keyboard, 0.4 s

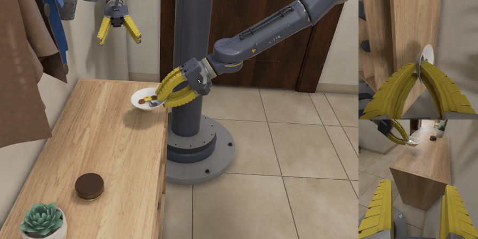R -195 563 1204, 20 46 -87, -98 1 -21, 110. L -29 591 877, -81 56 -17, -55 -83 -12, 3. Camera 653, 3 60 80, 100 -4 0

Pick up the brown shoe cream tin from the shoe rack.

L> a19 r6 s60 q12 x3
